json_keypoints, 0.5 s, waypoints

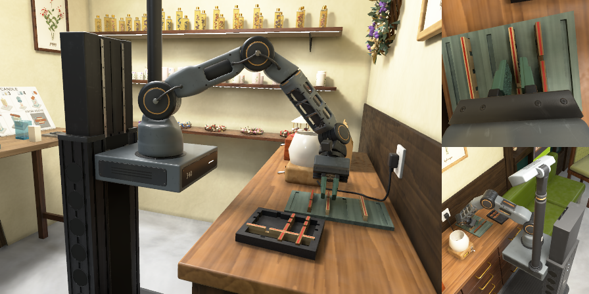R 565 33 865, 1 -67 -74, -100 -1 0, 18. Base. Camera 558 -862 1156, -32 93 -20, 94 34 3
{"arm": {"points": [564.7, 113.4, 954.7, 584.3, 33.4, 865.4, 546.7, 33.0, 865.5]}, "base": [0.0, 0.0, 0.000]}

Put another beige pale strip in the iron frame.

{"arm": {"points": [565.0, 113.1, 946.7, 575.7, 33.6, 856.9, 555.7, 33.5, 856.8]}}
